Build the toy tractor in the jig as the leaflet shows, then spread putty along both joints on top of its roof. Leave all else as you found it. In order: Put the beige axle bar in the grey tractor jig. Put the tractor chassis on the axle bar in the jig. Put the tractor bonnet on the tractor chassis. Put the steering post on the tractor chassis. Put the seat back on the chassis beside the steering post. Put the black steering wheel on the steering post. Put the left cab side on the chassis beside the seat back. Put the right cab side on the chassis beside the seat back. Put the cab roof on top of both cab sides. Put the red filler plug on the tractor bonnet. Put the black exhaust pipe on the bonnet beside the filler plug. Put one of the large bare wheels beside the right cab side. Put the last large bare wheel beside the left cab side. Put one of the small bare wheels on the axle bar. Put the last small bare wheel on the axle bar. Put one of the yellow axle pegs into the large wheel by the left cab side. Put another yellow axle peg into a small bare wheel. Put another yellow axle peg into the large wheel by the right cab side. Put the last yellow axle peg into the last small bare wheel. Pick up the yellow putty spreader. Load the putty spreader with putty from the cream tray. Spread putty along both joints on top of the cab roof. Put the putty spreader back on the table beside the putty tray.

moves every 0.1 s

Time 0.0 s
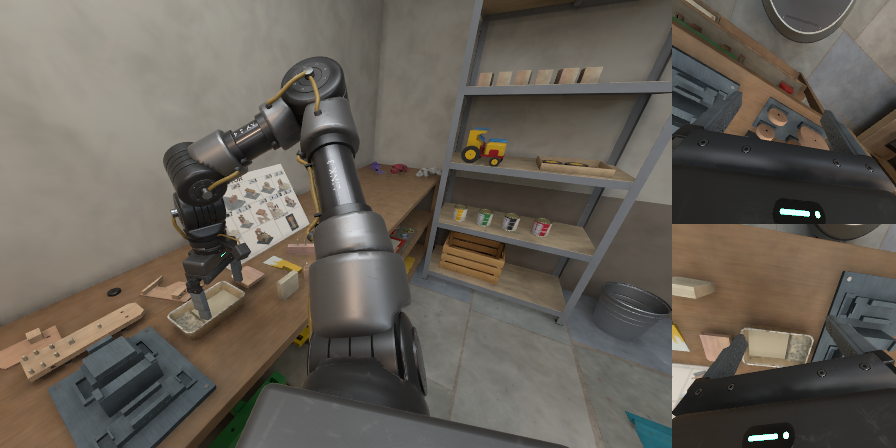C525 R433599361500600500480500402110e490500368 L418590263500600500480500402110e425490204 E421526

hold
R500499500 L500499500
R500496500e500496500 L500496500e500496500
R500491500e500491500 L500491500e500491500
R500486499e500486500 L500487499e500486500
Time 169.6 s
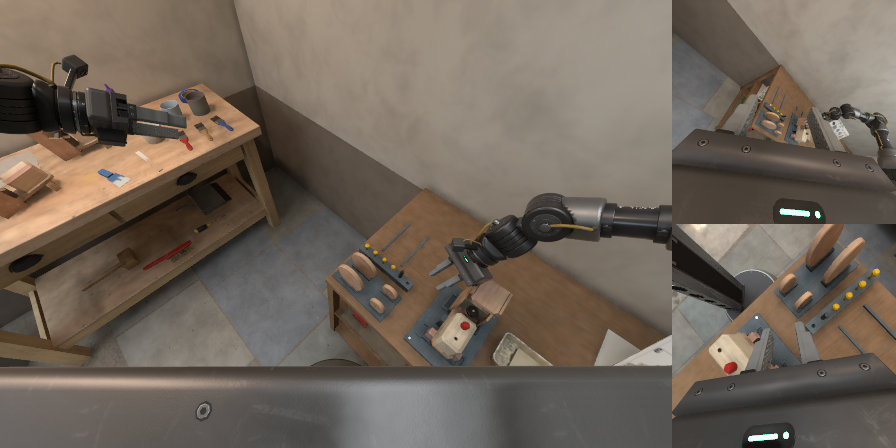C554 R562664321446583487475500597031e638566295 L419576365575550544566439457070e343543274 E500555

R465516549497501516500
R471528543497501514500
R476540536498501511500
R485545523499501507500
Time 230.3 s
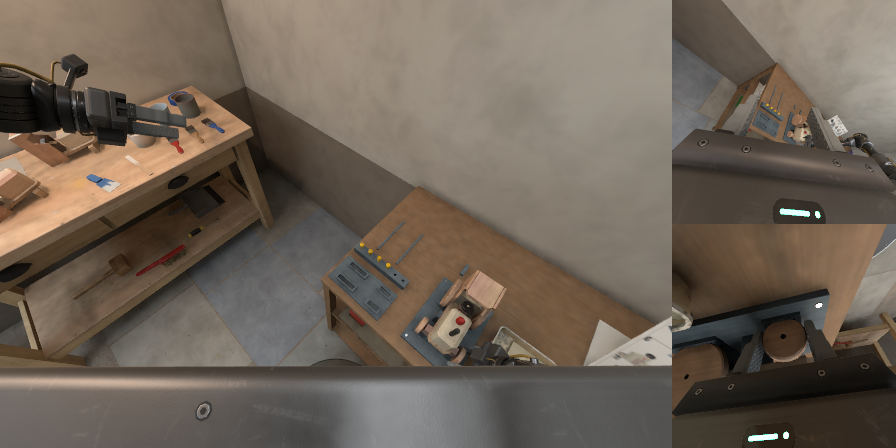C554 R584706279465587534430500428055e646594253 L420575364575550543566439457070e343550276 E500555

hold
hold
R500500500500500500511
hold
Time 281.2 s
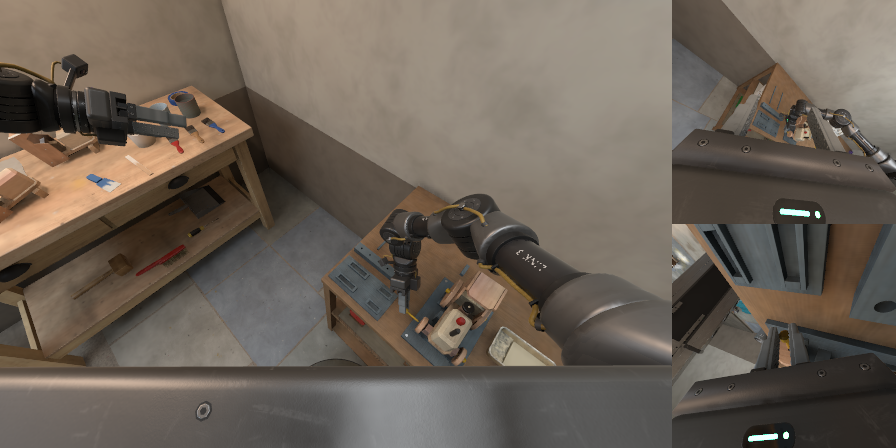C554 R551704310505575434561550562014e565602322 L420576364575550543566438457070e343550276 E500555

hold
hold
R500500499
R501500498
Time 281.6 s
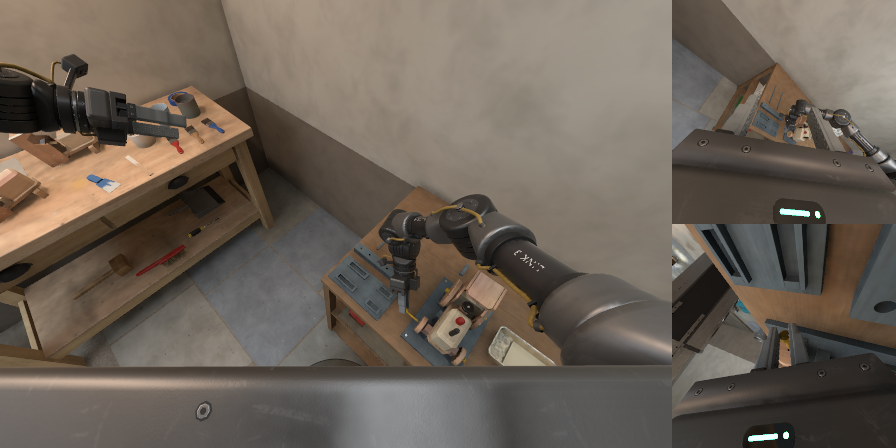C554 R551704310506575434561550562014e564602322 L420576364575550543566439457070e343550276 E500555

R502500497
R504500497500500501500
R505500496
R505500496
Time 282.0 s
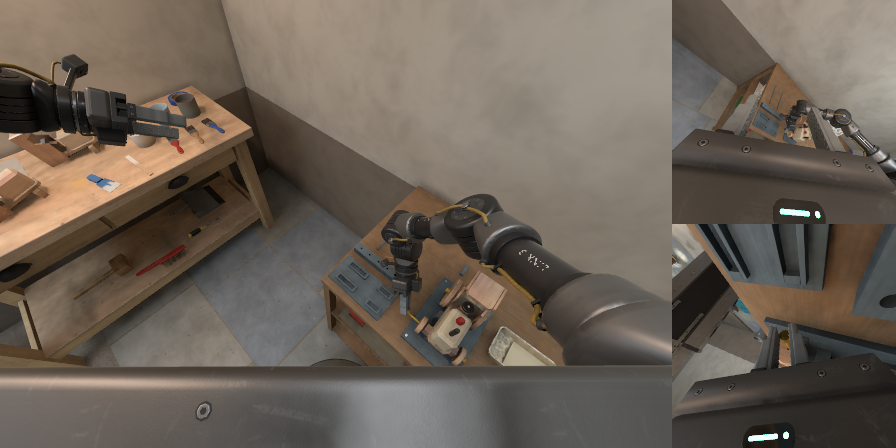C554 R552704309505575434561550562014e567601322 L420576364575550543566439457070e343550276 E500555

R504500495
R505500495
R505500495
R505500496
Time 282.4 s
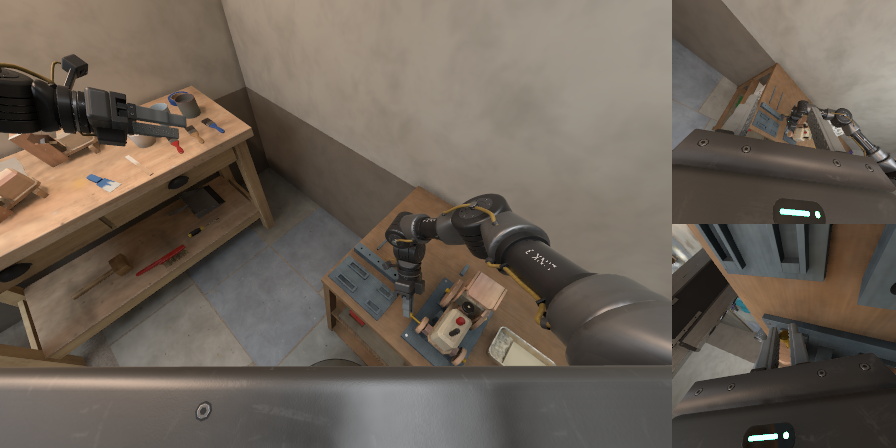C554 R554704307505575434561550562014e571601322 L420576364575550543566438457070e343550276 E500555

R505500496
R505500495
R505500495
R505500496
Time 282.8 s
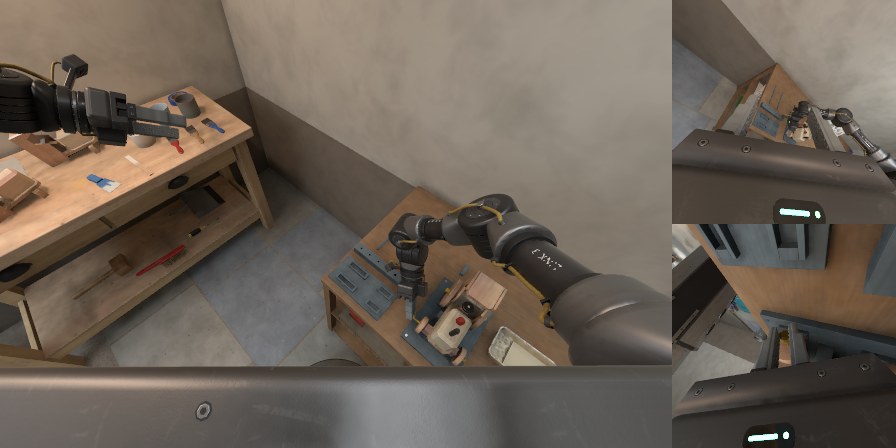C554 R556704306505575434561550562014e573601322 L420576364575550543566438457070e343550276 E500555

R505500496
R505500496
R505500495
R505500495
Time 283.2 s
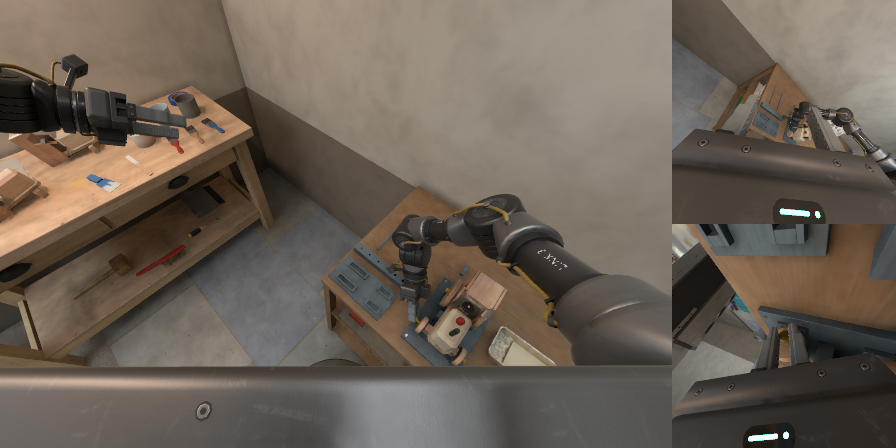C554 R558704304505575434561550562014e576601321 L420576364575550543566438457070e343550276 E500555

R504500496
R504500496
R505500496
R505500495
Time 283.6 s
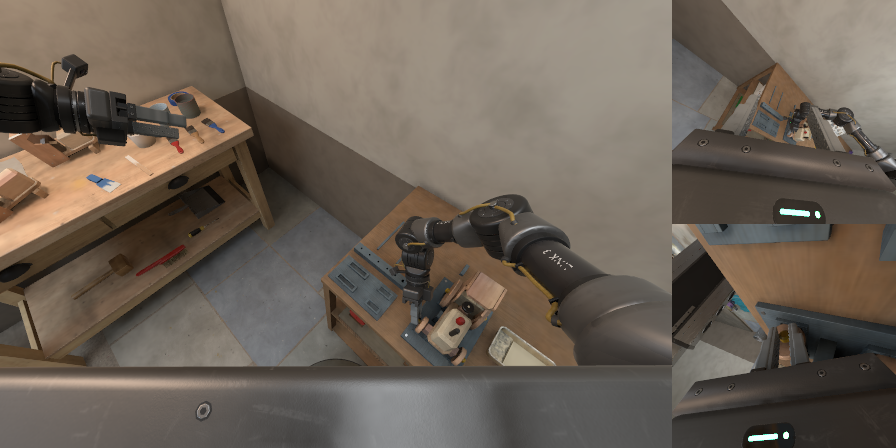C554 R559704302505575434561550562014e579600321 L420576364575550543566438457070e343550276 E500555

R505500496
R500500500
hold
hold
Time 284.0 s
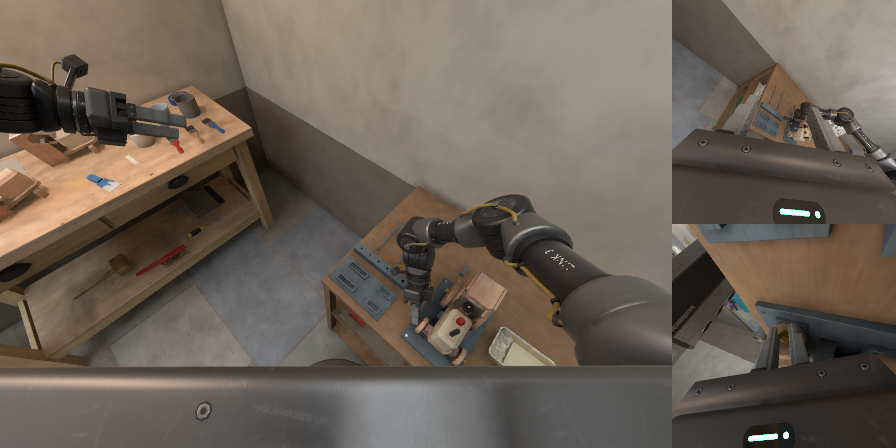C554 R559704302505575434561550562014e579600321 L420576364575550543566438457070e343550276 E500555

hold
hold
hold
hold
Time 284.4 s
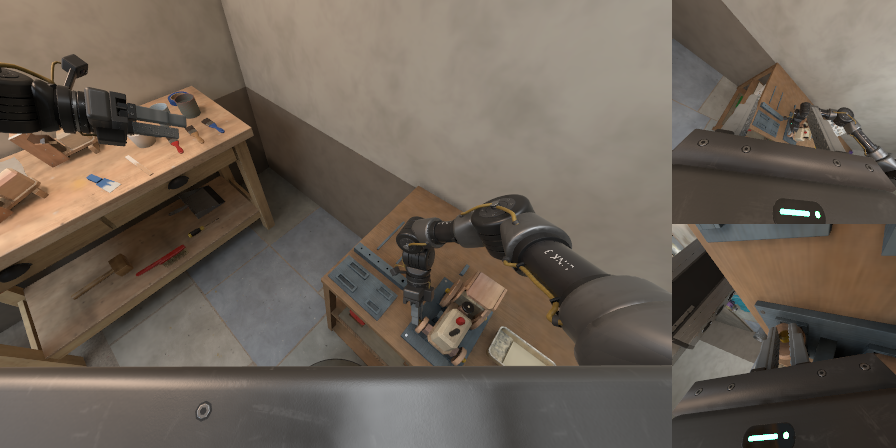C554 R560704302505575434561550562014e579600321 L420576364575550543566438457070e343550276 E500555

R501501499
R501501499500500500512
hold
hold
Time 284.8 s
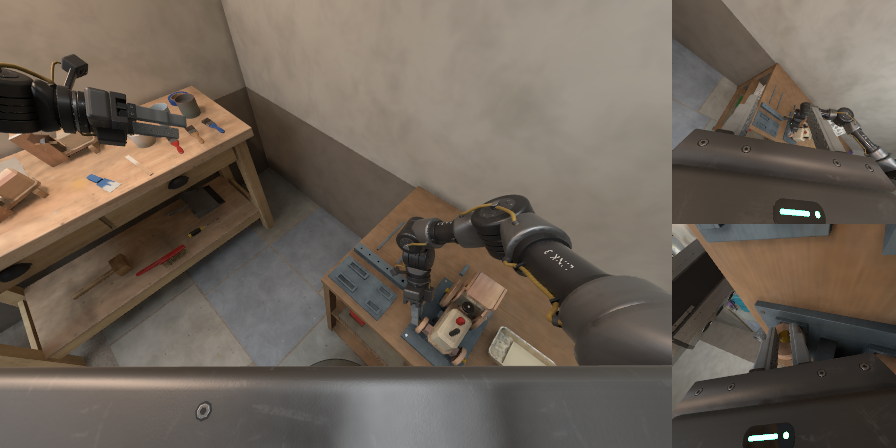C554 R560704302505575434561550562024e579600321 L420576364575550543566438457070e343550276 E500555

R501500499
R500500500
R495500504
R491499510
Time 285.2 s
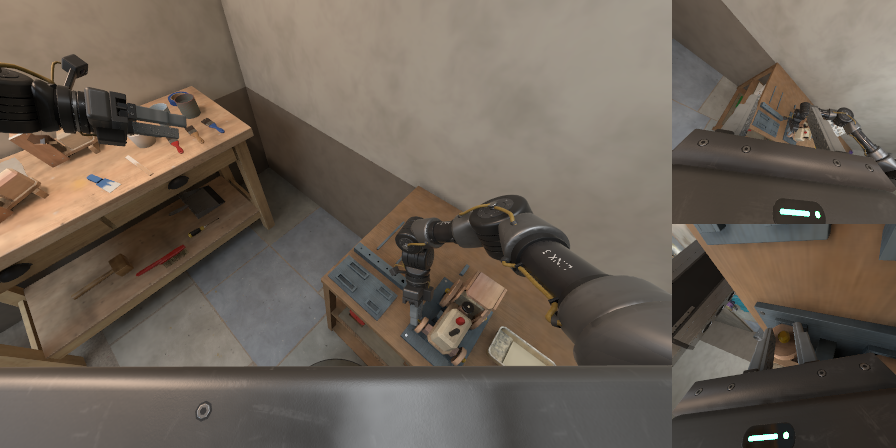C554 R558704303505575434561550562026e578601321 L420575364575550543566439457070e343550276 E500555

R491497515501501500500
R496494520502502500500
R507487528504505501500
R518480536507508501500
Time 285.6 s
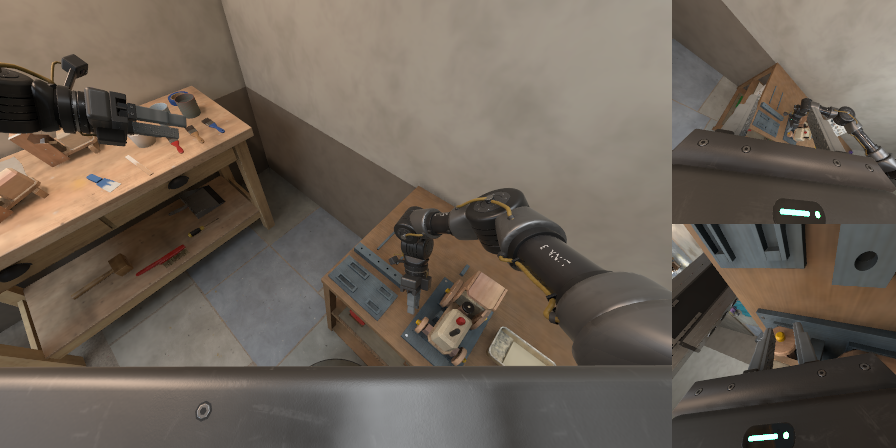C554 R559700312502578437563548561026e576598323 L420576364575550543566438457070e343550276 E500555

R529475542509511501500
R535473545510512501500
R540473544512513500500
R544475539513514499525
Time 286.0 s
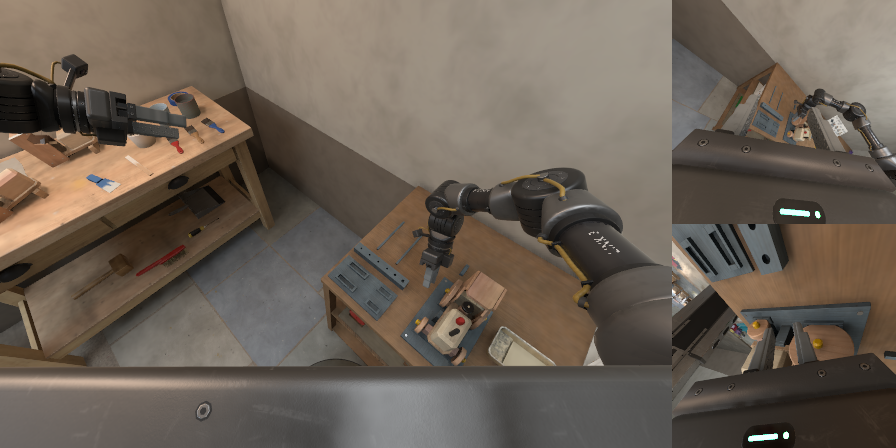C554 R573690330492586450573539556026e592586324 L420576364575550543566439457070e343550276 E500555

R550478533515516498500
R555482528517517498500
R560489520519519497500
R563495514520520497500
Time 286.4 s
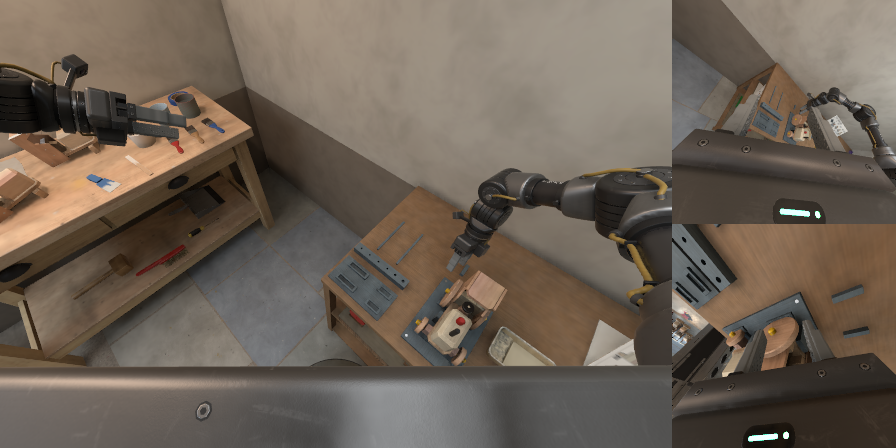C554 R596683340486596475587524543051e616576315 L420576364575550543566438456070e343550276 E500555

R562503505521521498500
R559509499522521498500
R555514492521521498500
R554517487521522498500
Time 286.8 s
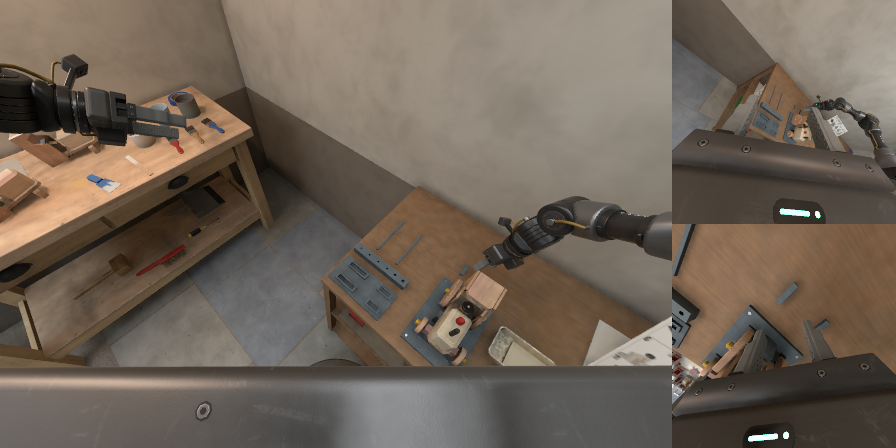C554 R619687339486599508597512521051e637575293 L420575364575550543566438456070e343550276 E500555

R552520478522522498500
R550520470522522497500
R547519462522522496500
R543516457520520496500
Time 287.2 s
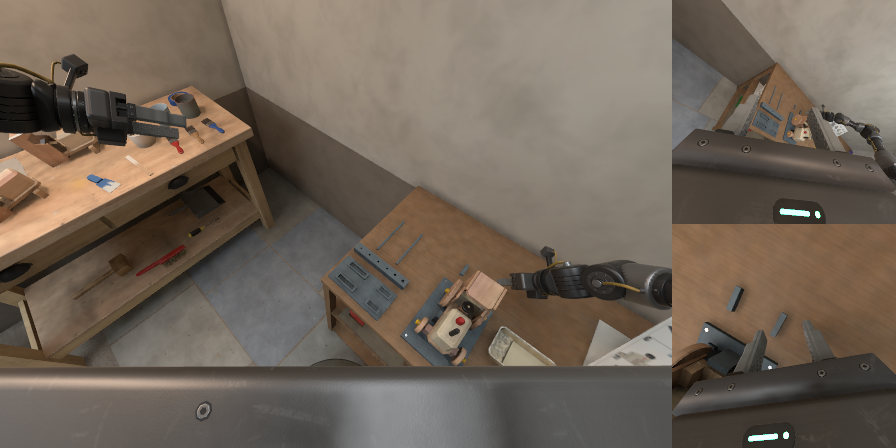C554 R639695328498592539600505493051e648577270 L420575364575550543566439456070e343550276 E500555

R538513451518518494500
R532509451515515494500e505505472
R520505461511510495500
R513503474507506496500
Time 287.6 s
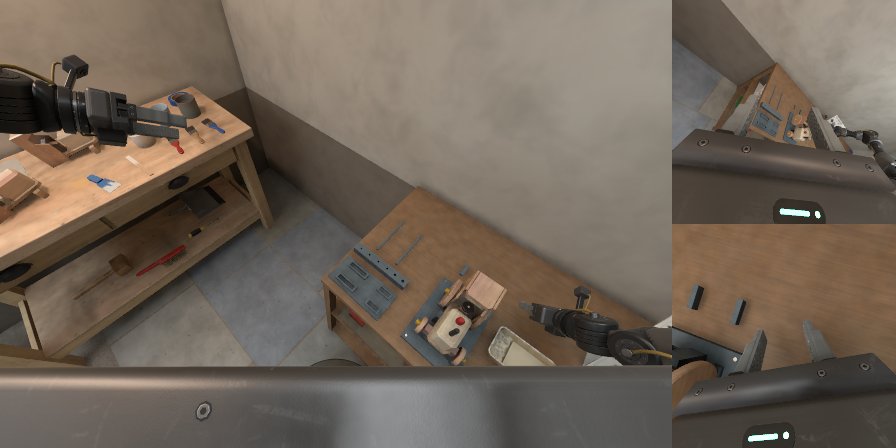C554 R650697311513583554597500475051e651579258 L420576364575550543566439456070e343550276 E500555

R505502488
hold
R500500500501500500500
hold
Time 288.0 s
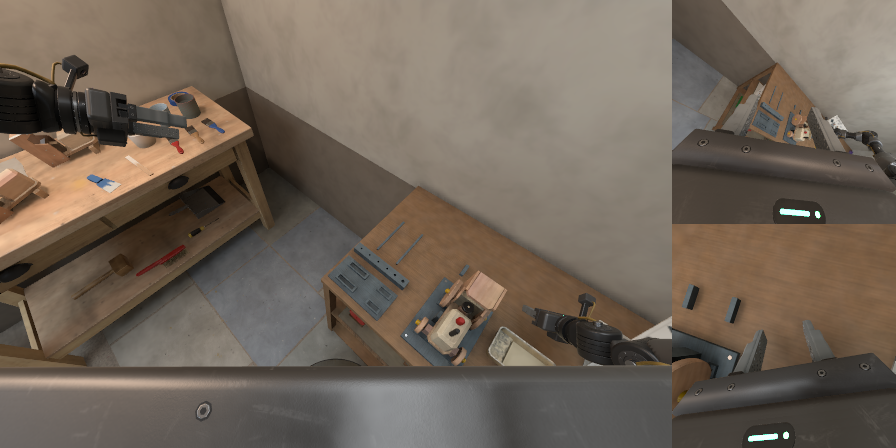C554 R651698309515582556597500474051e651580256 L420576364575550543566439457070e343550276 E500555

hold
hold
B500500497
B500500486
B500500471
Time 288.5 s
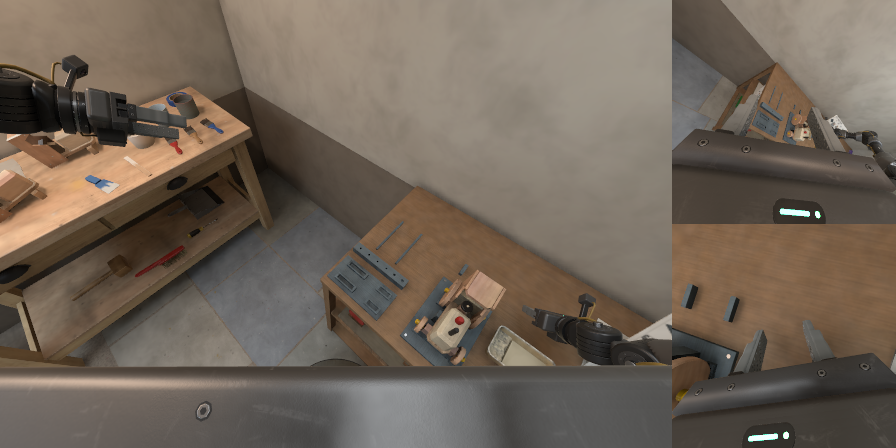C554 R651698309515582556597500474051e651580256 L420576364575550543566438457070e343550276 E500555

R501501498 L502500501 B500500456
R502501498 B500500443
B500500433
L502499500 B500500427
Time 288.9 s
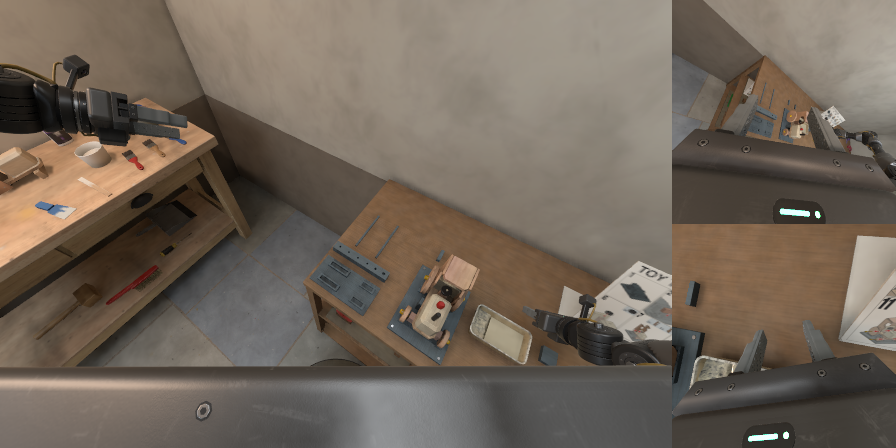C554 R651698308515582555597500474051e651580256 L420576365575550543566438456070e343550276 E500555

R500500499 B500500423
B500500425
L500500499 B500500428
B500500436
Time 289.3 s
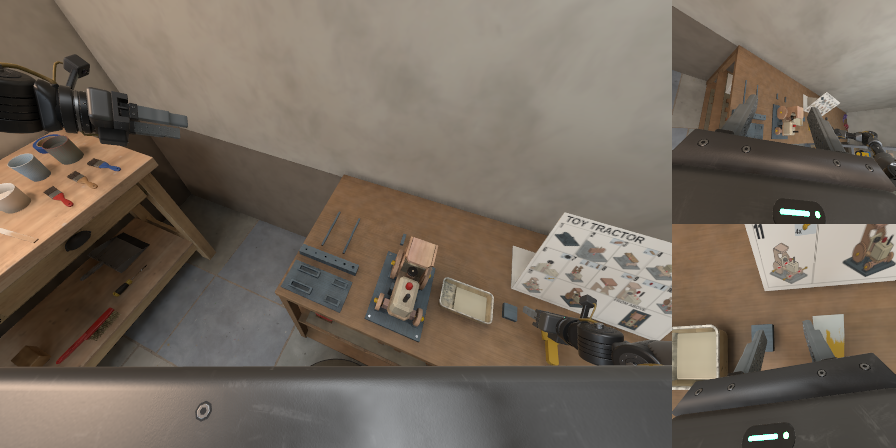C554 R651698308515582555597500474051e651580256 L420576365575550543566439456070e343550276 E500555

B500500446
B500500458
R499499501 L498500499 B500500472
L497500499
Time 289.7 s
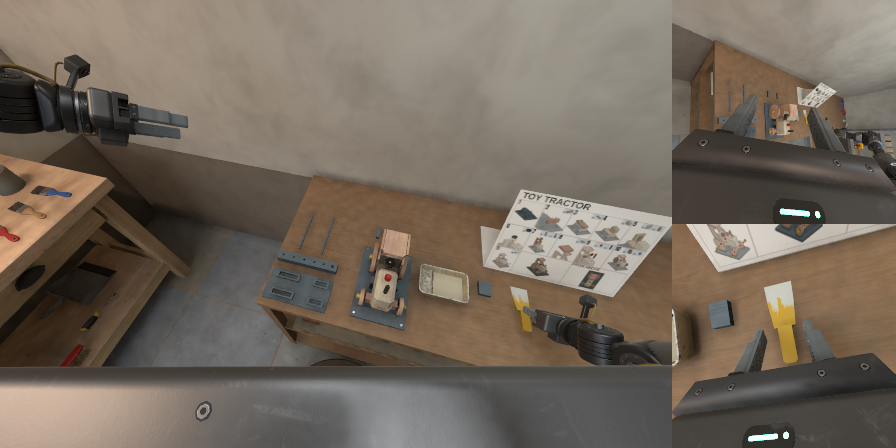C554 R651698308515582556597500474051e650580256 L420576365575550543566439457070e343550276 E500555

R498499502 L496500499
hold
hold
L501500500
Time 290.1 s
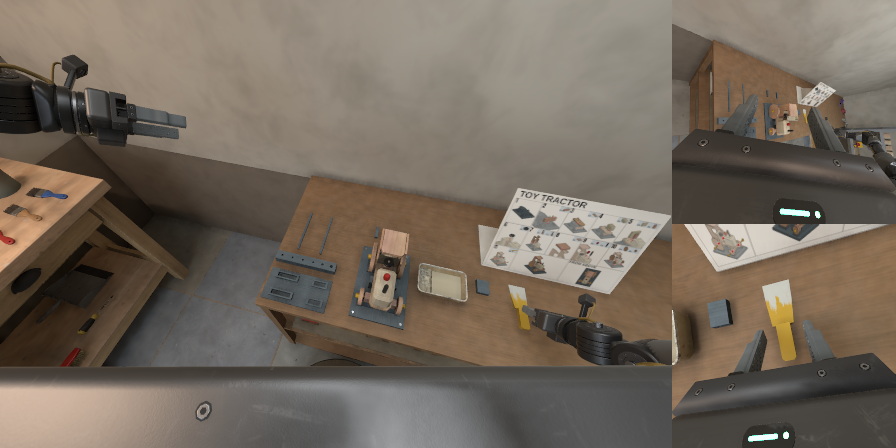C554 R651698309515582556597500474051e651580256 L420576364575550543566438457070e343550276 E500555

hold
hold
hold
hold
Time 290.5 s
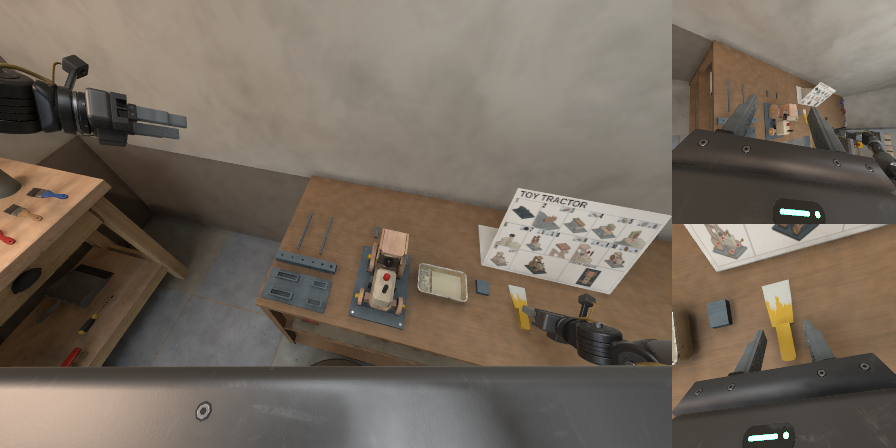C554 R651698309515582556597500474051e651580256 L420576364575550543566439457070e343550276 E500555

R498504501
R498509503500499500500
R498513503
R499514502
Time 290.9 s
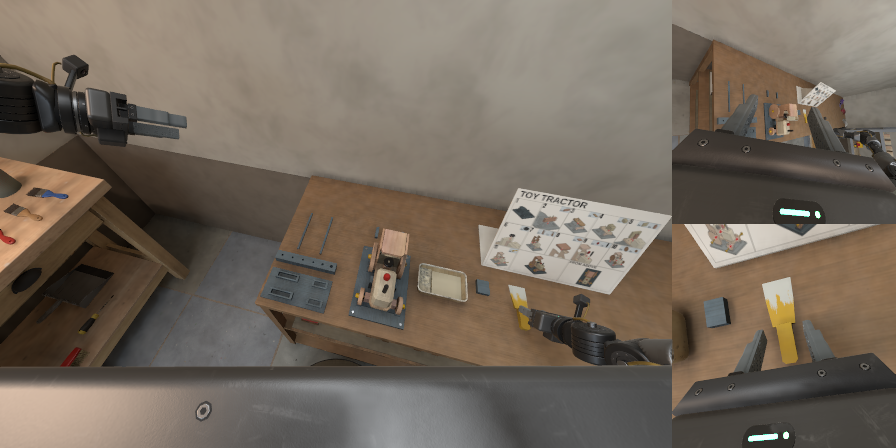C554 R651702309514582556597500475051e650583257 L420576364575550543566439457070e343550276 E500555

R498512501
R499509500
hold
R500502499
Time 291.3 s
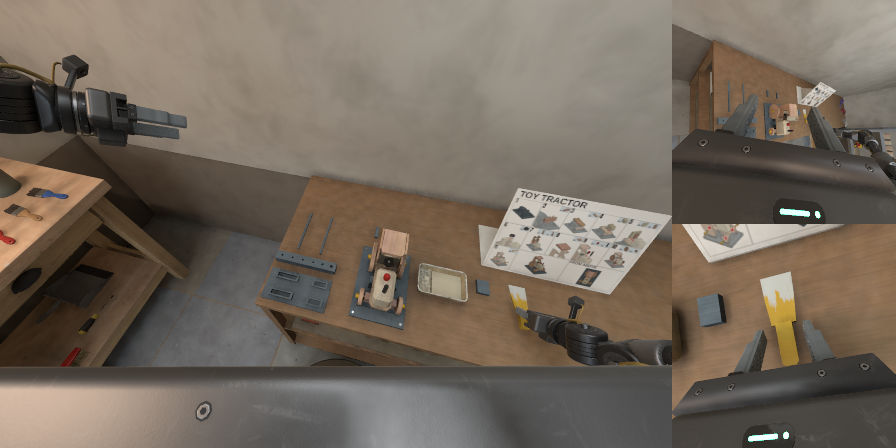C554 R650705309514582556597500475051e648586259 L420576364575550543566439457070e343550276 E500555

hold
hold
hold
R500505500
R499510500
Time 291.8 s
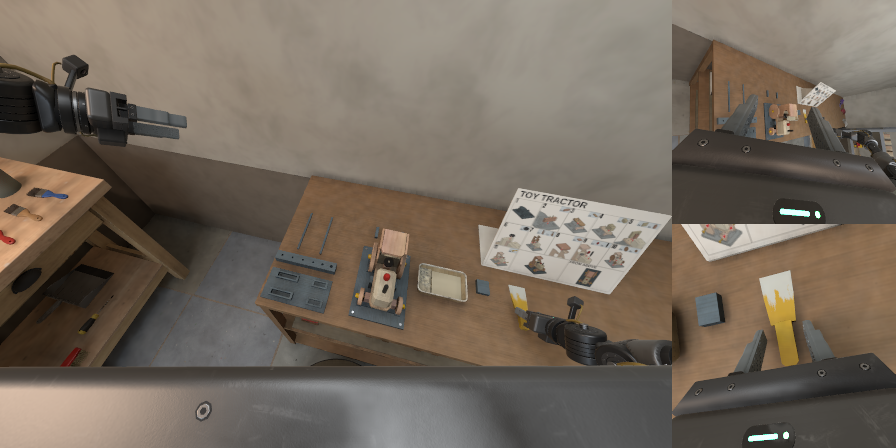C554 R650706309514582556597500475051e648587259 L420576364575550543566439457070e343550276 E500555

R499513500
R500512500
R500509500
R500506500
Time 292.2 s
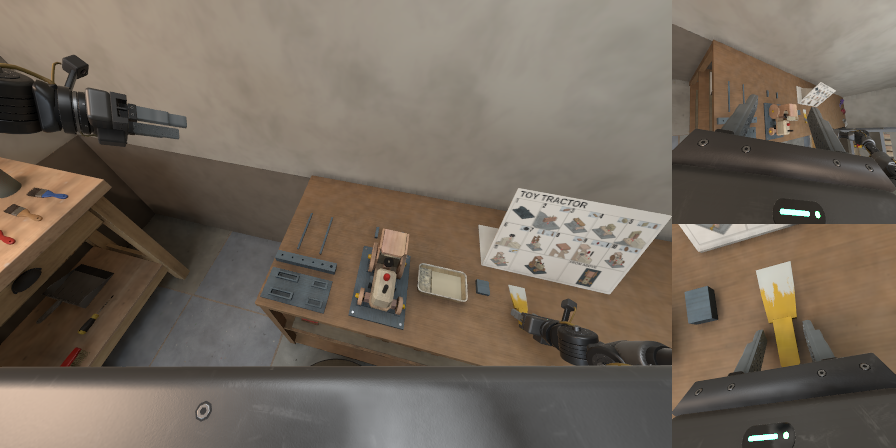C554 R650711309514582556597500475051e646591260 L420576364575550543566439457070e343550276 E500555

hold
R500501500500500500462
hold
hold
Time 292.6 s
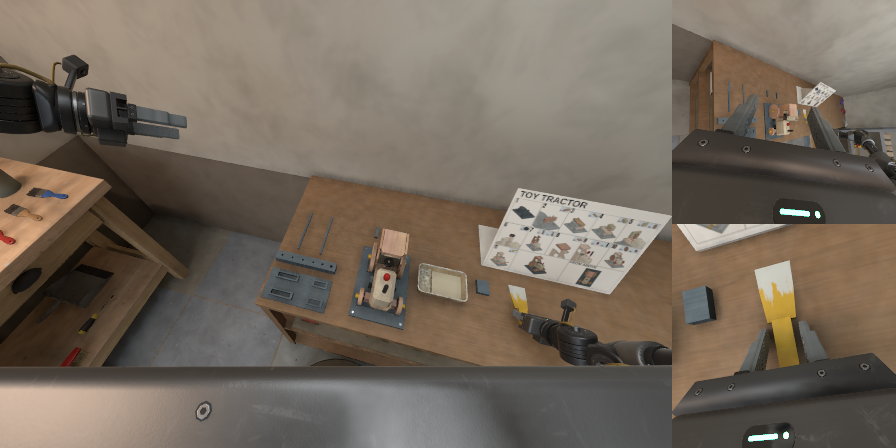C554 R650711309514582556597500475034e645592260 L420576364575550543566439457070e343550276 E500555

hold
hold
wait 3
R500498500
R500492500
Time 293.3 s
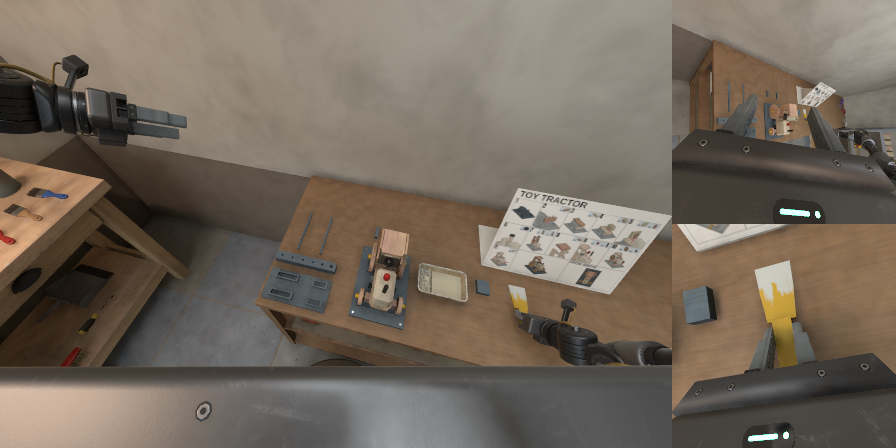C554 R650711309514582556597500475025e645592260 L420576364575550543566439457070e343550276 E500555

R500482500
R500468500
R497456500498500501500
R487450502495499501500
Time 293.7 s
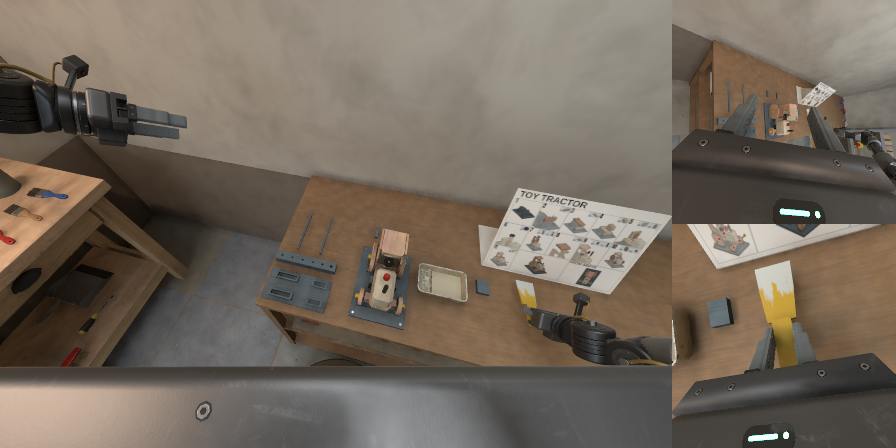C554 R649697310514583554597500475025e650581257 L420576364575550543566439457070e343550276 E500555

R475450504490497501500
R459455506485496501500
R449464507481495501500
R439475509478493502500
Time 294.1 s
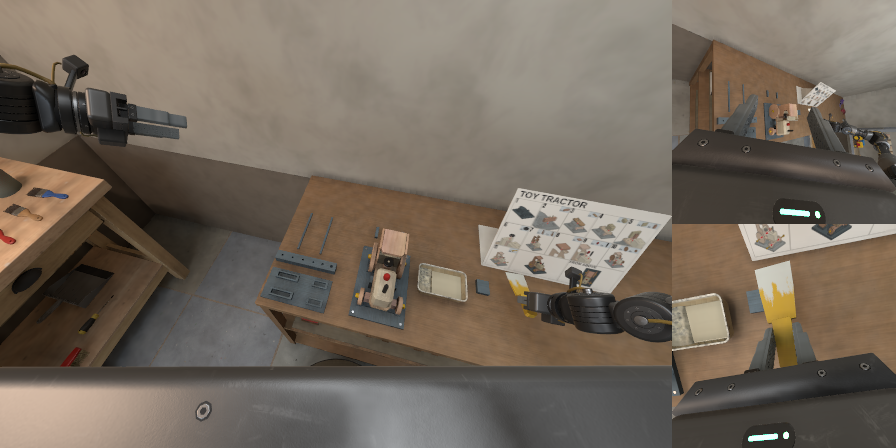C554 R633680312511592537598496481025e654567254 L420576364575550543566439456070e343550276 E500555

R436485509475492502500e487510552
R433494509474492503500
R435498510474493502500
R435500509474493503500
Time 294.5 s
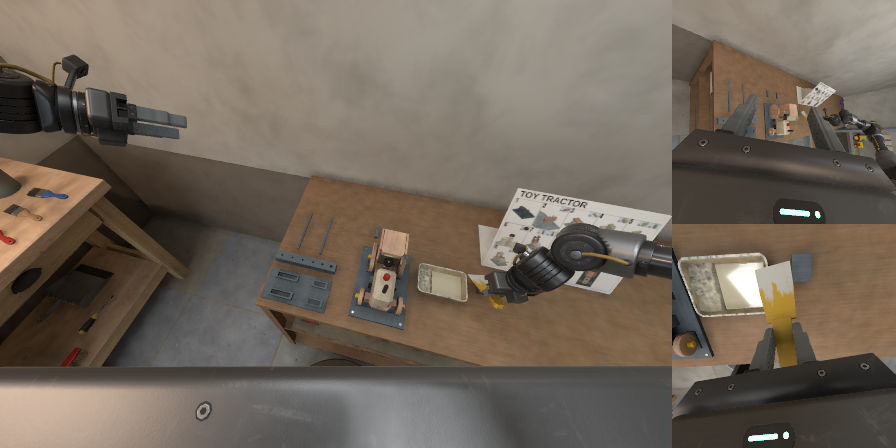C554 R606678315504600505600497493025e646573277 L420576364575550543566439457070e343550276 E500555

R437499509476493503500
R450500505481495503500
R464501503486497502500e468509538
R482506501493498502500e482504520
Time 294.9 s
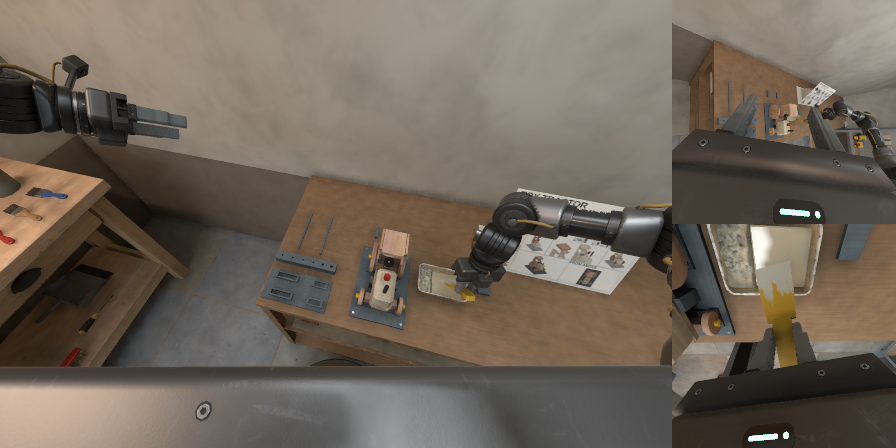C554 R588678318500598482600500500025e632579299 L420576364575550543566438457070e343550275 E500555

R494510501e491505508
R500508499
R500503500500500500500
hold
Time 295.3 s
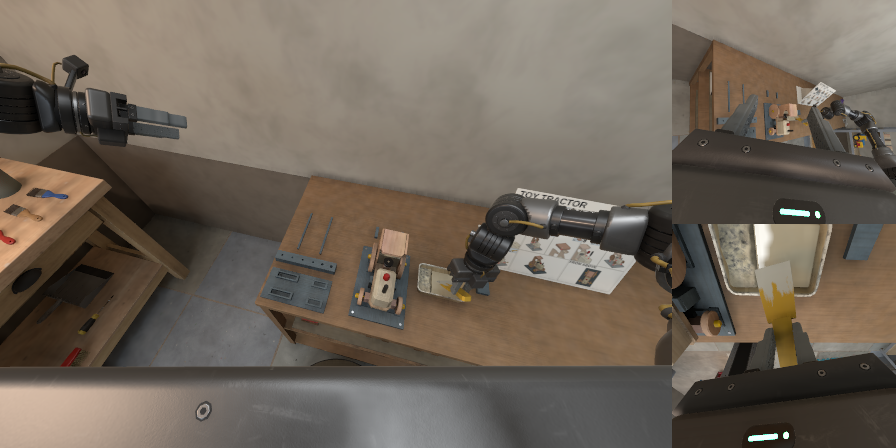C554 R587681318500598481600500501025e629580301 L420576364575550543566439457070e342550276 E500555

hold
hold
hold
R501507501
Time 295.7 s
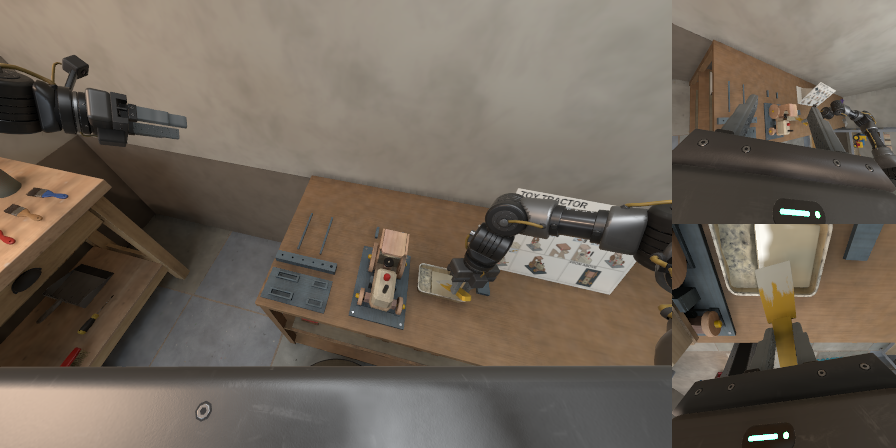C554 R588681318500598481600500501025e629580301 L420576364575550543566438457070e343550276 E500555

R502515503501501499500
R501519503502501499500
R500518502
R500514501502500500500
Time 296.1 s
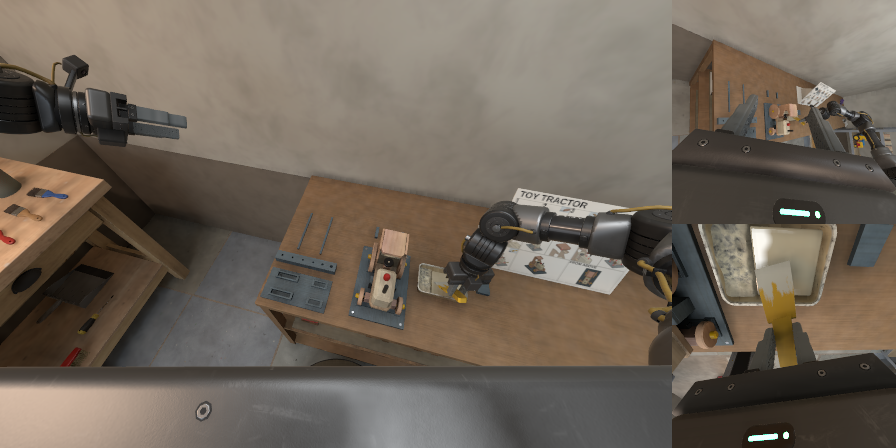C554 R588688319501598482600499500025e627584301 L420576364575550543566439457070e343550276 E500555

R500509502
hold
hold
R500498499
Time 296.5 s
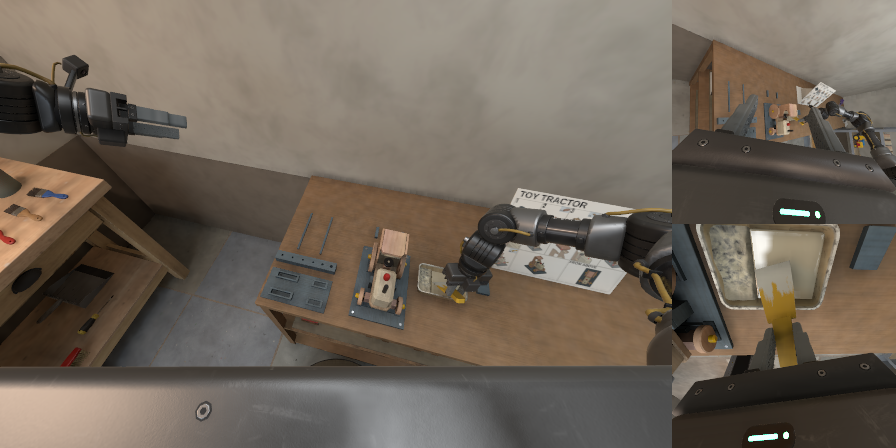C554 R588690320501599483600499500025e626585301 L420576364575550543566439457070e343550276 E500555

R500495498
R500489496501500500500
R500485495502500500500
R500482494503500500500
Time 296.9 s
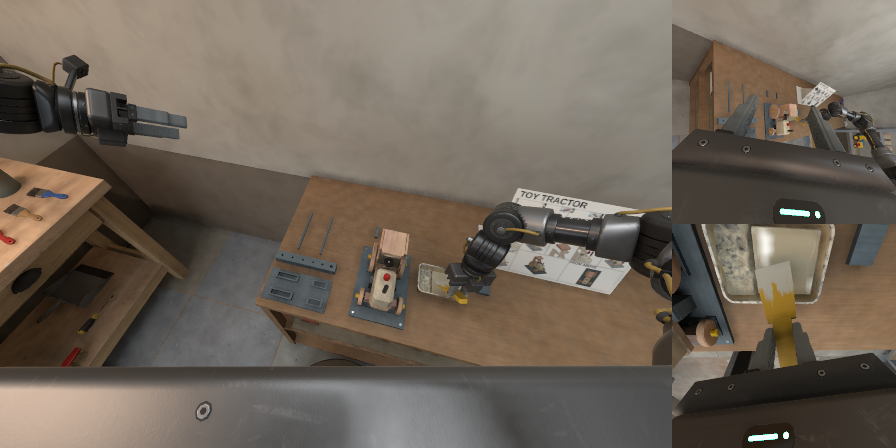C554 R588685318501599485600499500025e629583300 L420576364575550543566438457070e343550276 E500555

R501482495504500500500
R500488497
hold
hold
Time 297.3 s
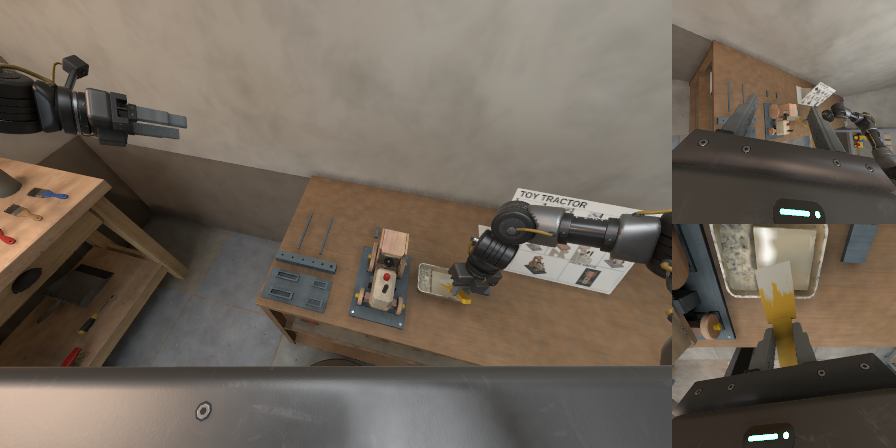C554 R588681317501599489600499500025e632581298 L420576364575550543566439456070e343550276 E500555

R500500500
hold
R501504502498500501500
R502513506494500501500
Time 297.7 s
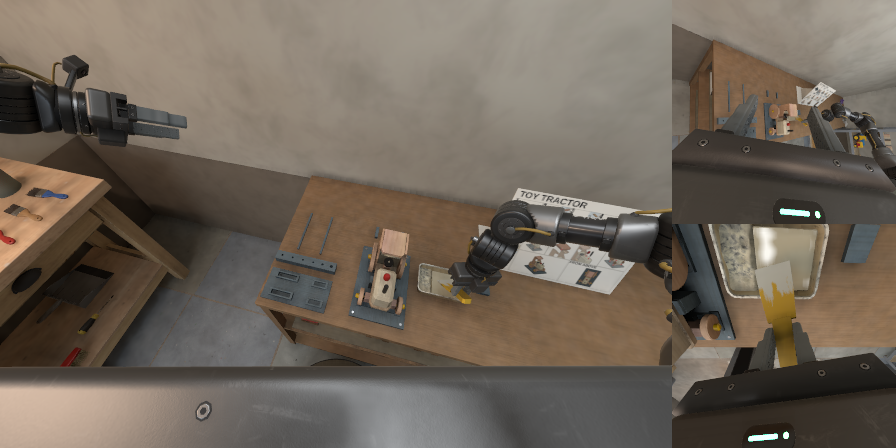C554 R588682318500599487600500500025e631581298 L420576364575550543566439456070e343550276 E500555

R502519508494499500500
R501520506
R500517503501500500500
R500512501
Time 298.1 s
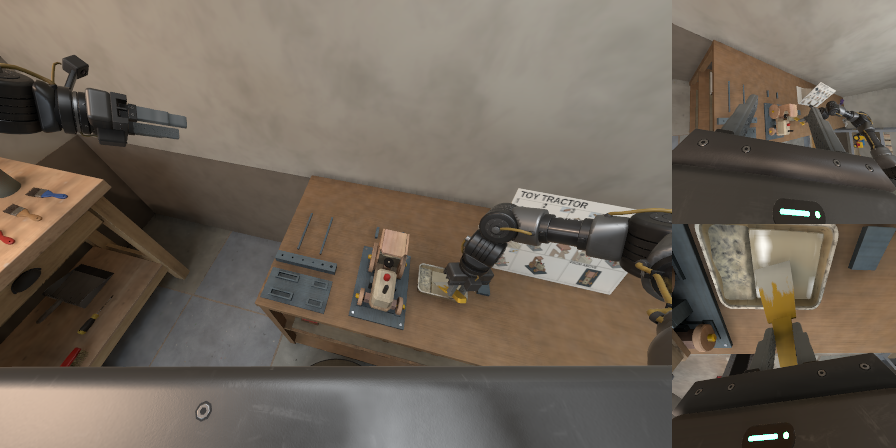C554 R589690319500598483600500500025e627585301 L420576364575550543566438457070e343550275 E500555

R500506501501500500500
R500502501
R500500500
R500497499
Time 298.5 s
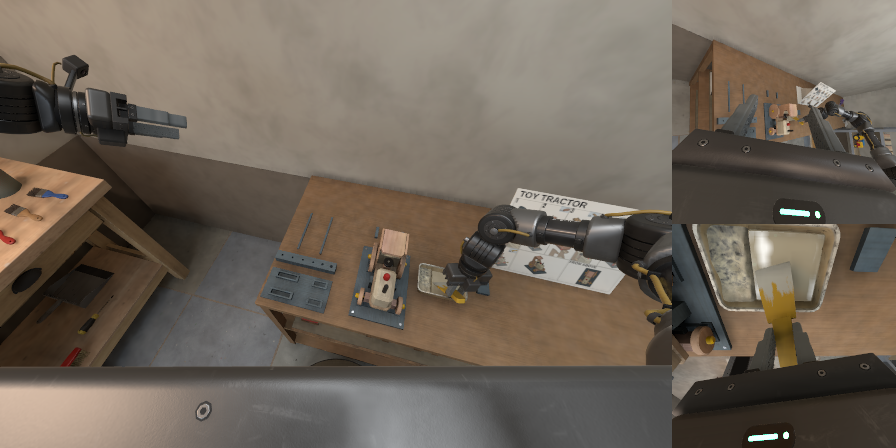C554 R588691320500599483600500501025e626586301 L420576364575550543566439457070e343550276 E500555

R500492497
R500487495501500500500
R500483494503500500500
R500481494504500500500
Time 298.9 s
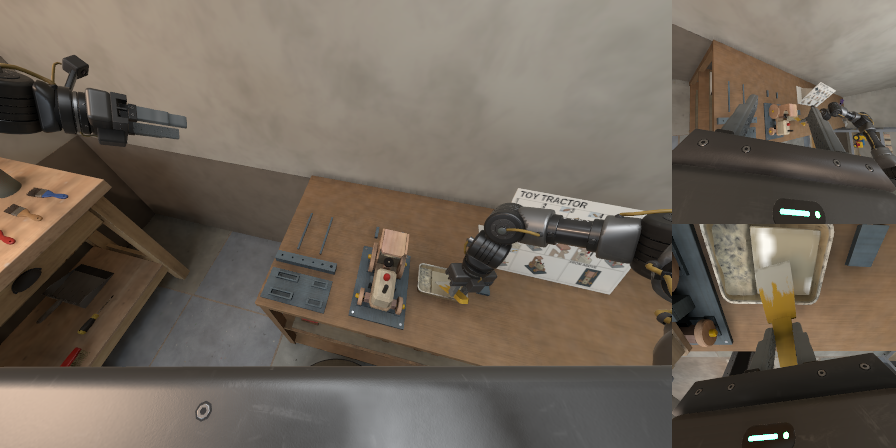C554 R588685318500599486600500501025e629584300 L420576364575550543566439457070e343550276 E500555

R500484495504500500500
hold
hold
hold
